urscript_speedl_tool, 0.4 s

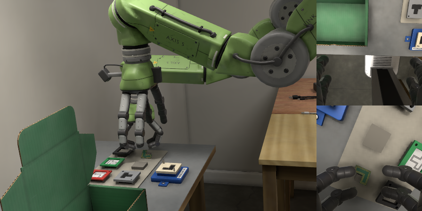R -95 454 1193, -4 100 0, -99 -4 -15, 37, tips 18 -26 131, 18 27 130, -18 26 131, -18 -27 131. L -56 278 845, 0 100 0, 33 0 94, 126, tips 18 74 147, 18 -74 147, -18 -74 147, -18 74 147. Base. Camera 495, -2 26 96, 100 9 0

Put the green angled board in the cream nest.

speedl(in_tool([0.029, -0.007, -0.001, -0.05, -0.07, 1.29]), a=5) # right
rq_move(180) # right
set_thumb([0.000, 0.000, 0.000]) # right
set_index([0.000, 0.000, 0.000]) # right
set_middle([0.000, 0.000, 0.000]) # right
set_ring([0.000, 0.000, 0.000]) # right
speedl(in_tool([0.000, 0.000, 0.000, 0.00, 0.00, 0.00]), a=5) # left
rq_move(0) # left
set_thumb([0.000, 0.000, 0.000]) # left
set_index([0.000, 0.000, 0.000]) # left
set_middle([0.000, 0.000, 0.000]) # left
set_ring([0.000, 0.000, 0.000]) # left
set_base([0.000, 0.000, 0.000])
